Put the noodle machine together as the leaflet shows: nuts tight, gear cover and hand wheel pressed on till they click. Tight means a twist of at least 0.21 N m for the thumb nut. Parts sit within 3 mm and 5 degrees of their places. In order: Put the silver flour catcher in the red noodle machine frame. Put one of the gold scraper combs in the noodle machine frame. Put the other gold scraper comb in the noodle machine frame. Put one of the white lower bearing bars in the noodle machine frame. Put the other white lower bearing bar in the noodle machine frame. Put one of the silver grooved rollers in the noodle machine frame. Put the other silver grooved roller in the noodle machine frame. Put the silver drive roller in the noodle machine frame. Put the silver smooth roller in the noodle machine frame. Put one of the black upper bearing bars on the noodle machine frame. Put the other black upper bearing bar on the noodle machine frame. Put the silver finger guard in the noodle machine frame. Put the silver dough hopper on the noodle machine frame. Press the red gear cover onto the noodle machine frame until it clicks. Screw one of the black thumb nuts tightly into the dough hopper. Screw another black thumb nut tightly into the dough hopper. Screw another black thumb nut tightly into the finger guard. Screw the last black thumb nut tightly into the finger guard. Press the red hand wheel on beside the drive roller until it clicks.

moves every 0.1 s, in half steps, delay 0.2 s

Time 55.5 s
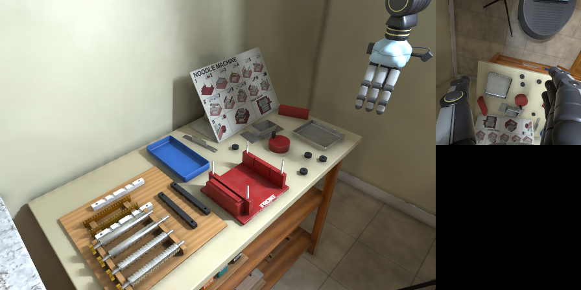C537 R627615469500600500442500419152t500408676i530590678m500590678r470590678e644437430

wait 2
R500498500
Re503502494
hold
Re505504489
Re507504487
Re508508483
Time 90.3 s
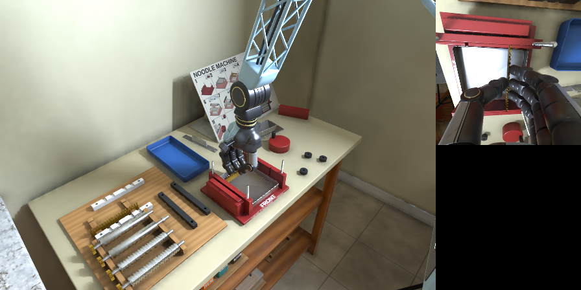C537 R516663436492599506431490572000t500489676i530510678m500510678r470510678e557490395

Rt500504498i500498499m500498499r500498499
Rt500499500i500501500m500501500r500501500
R500502500
Rt500499500i500501500m500501500r500501500
R500500500i500501500m500501500r500501500
R500494500t500497500i500503500m500503500r500503500
R500486500t500493500i500506500m500506500r500506500
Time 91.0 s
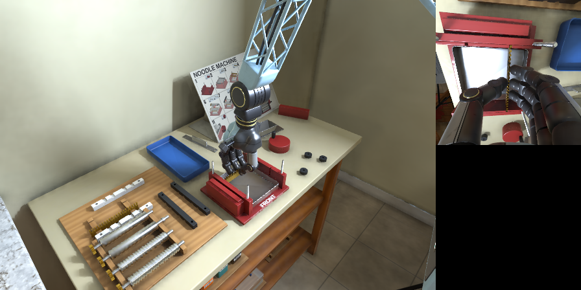C537 R516663436492599506431490572001t500487676i530512678m500512678r470512678e557490395

R500472500i500505500m500505500r500505500
R500458500t500496500i500503500m500503500r500503500
R500440500
R500428500500498500500
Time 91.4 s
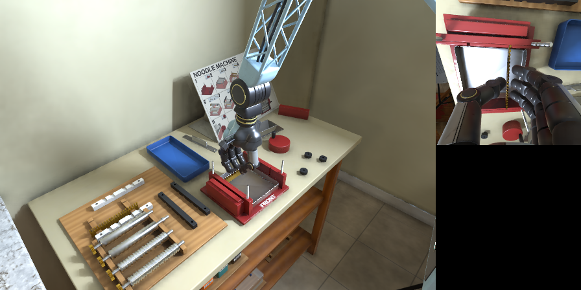C537 R516659436492599507431490572012t500481676i530517678m500517678r470517678e559486392

R498422498500496500500
R492428497500492500500
R477448490500478500500
R460468482500462500500
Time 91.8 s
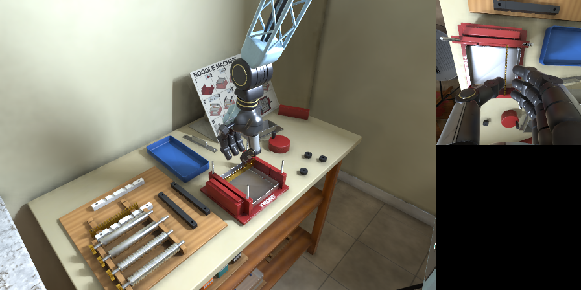C537 R516646436491599507430489571013t500481676i530517678m500517678r470517678e565479387

R443492476500444498500
R430508469500432500500e484520522
R424520466498426500500
R420524464498422502500
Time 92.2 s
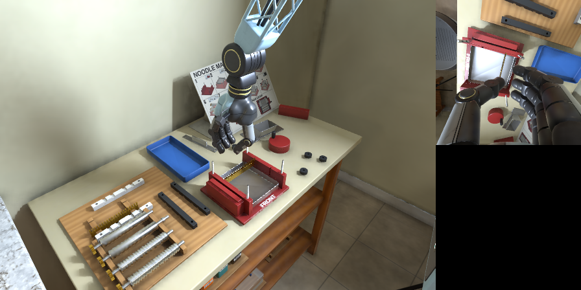C537 R506639431490599504411489544013t500481676i530517678m500517678r470517678e567477387

R420526462500420502500
R418524465500420502500
R418524463500420502500
R420524464500422502500
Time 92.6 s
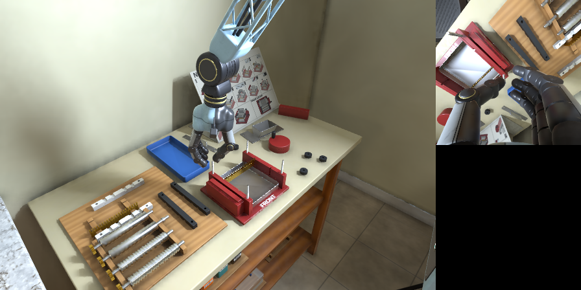C537 R489644424490599497401489488013t500481676i530517678m500517678r470517678e561486394

R420524462500422502500
R417524461500422502500
R418524463500422502500
R418524465500420504500
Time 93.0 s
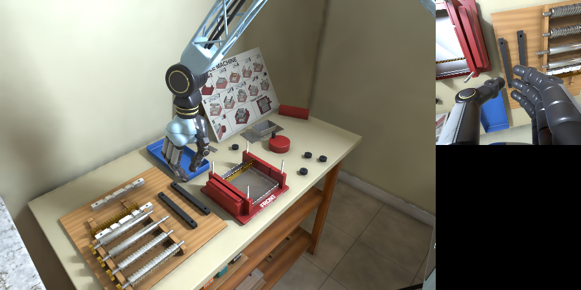C537 R472649416493599492425489435013t500481676i530517678m500517678r470517678e553498401

R418524463500420502500
R418524463500422502500
R417524461500422502500
R417524461500422502500
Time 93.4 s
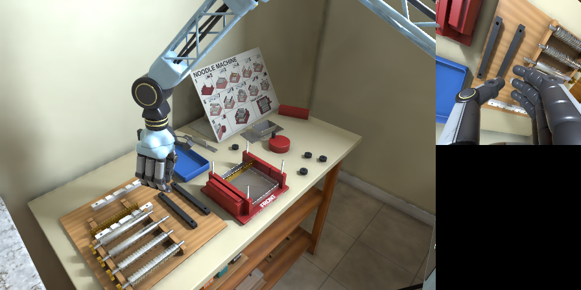C537 R454654408498599489474489404013t500481676i530517678m500517678r470517678e544514405

R417524461502422502500
R417524461502422504500
R426522464500428504500
R436518469500438502500
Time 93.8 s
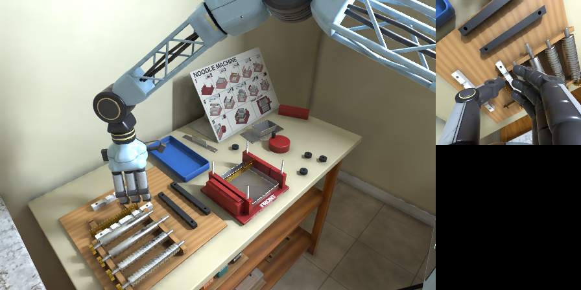C537 R436659400504599489532489406013t500481676i530517678m500517678r470517678e532534401

R453514479502454502500
R468510485502470502500
R483504494502484502500
hold
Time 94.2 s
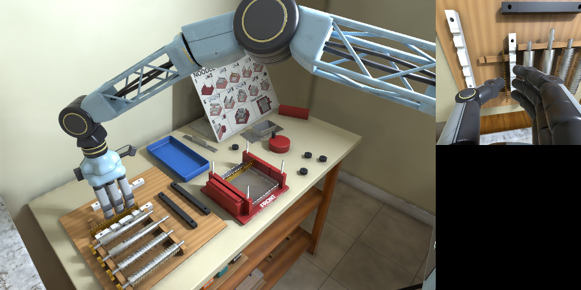C537 R425663394507599491565489425013t500481676i530517678m500517678r470517678e526545396

R500500498
hold
hold
hold
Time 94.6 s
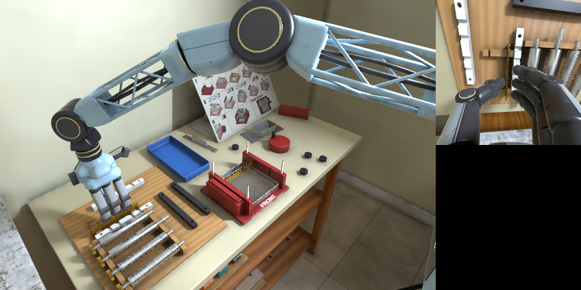C537 R423663393507599493571490430013t500481676i530517678m500517678r470517678e524548394

hold
R500506500
R500514500
R500526500
R500532500
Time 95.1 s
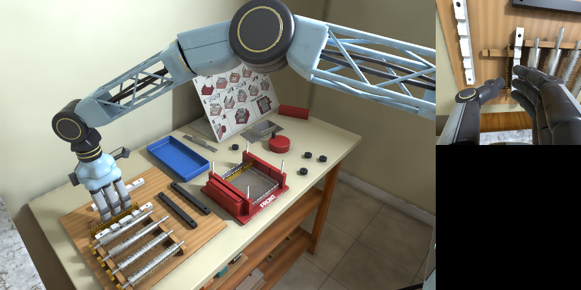C537 R423665393507599493570490430013t500481676i530517678m500517678r470517678e524549394

R502530500498500500500
R502522500
R500512502
hold
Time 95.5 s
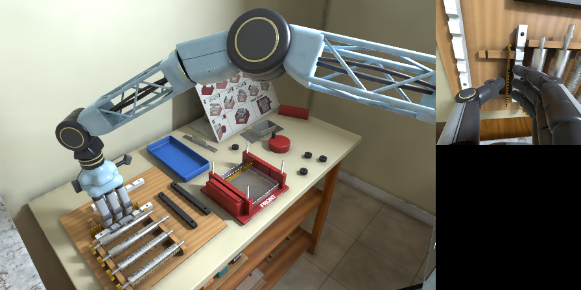C537 R423671393507599492570489430013t500481676i530517678m500517678r470517678e523553394

hold
R500504500t500504500i500497500m500497500r500497500
R500506500t500506500i500495500m500495500r500495500
hold
R498504502t500506500i500495500m500495500r500495500
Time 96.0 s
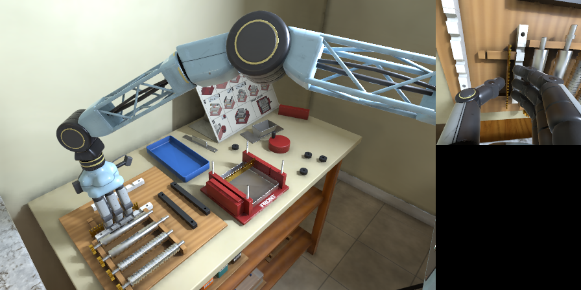C537 R423671393508599492570489430010t500482676i530516678m500516678r470516678e523553394

Rt500506500i500495500m500495500r500495500
Ri500495500m500495500r500495500
Rt500502499i500501500m500499500r500499500
Rt500509496i500497499m500496498r500496498
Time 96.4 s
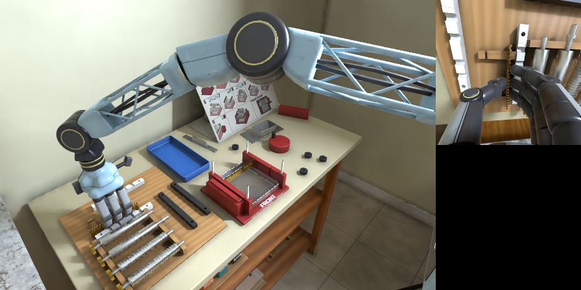C537 R423671393508599492570489430000t500488677i530511678m500511678r470511678e523554394

Rt500516492i500493497m500493496r500492496
Rt500521489i500490496m500489495r500489495
R500494500
R500488500i500489495r500489495
R500478500t500520490
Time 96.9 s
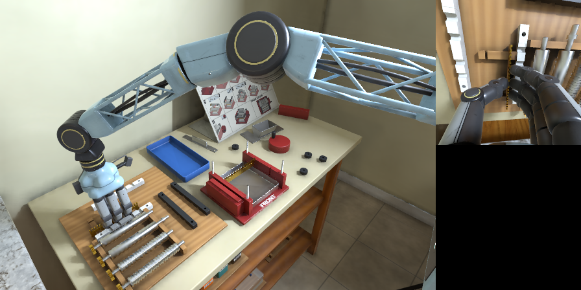C537 R423671393507599492570489430000t500489676i530511678m500510678r470510678e523553394

R502472500
R502462500
R502454500500500498500
R500448500
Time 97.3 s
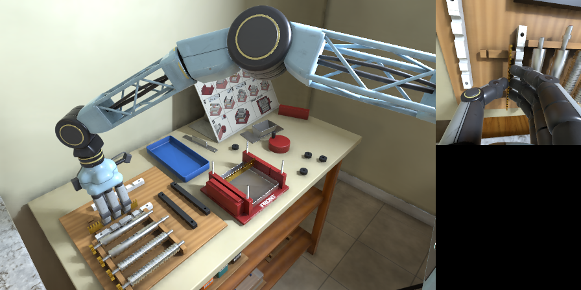C537 R423667393507599492570489430000t500490676i530510677m500510678r470510678e524549394

R506450499
R519456506
R538462512
R562472519498500500500
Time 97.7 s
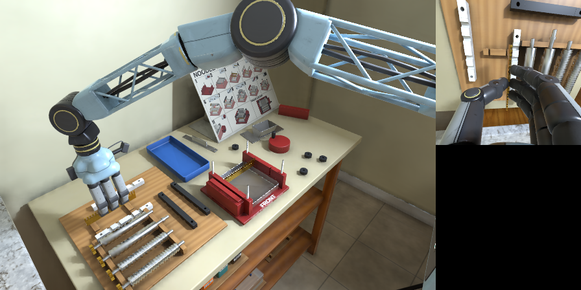C537 R424656393508599492570489430000t500489676i530510677m500510678r470510678e526541395

R583482525
R602488531498500500500
R610490532
R612492534498502500500
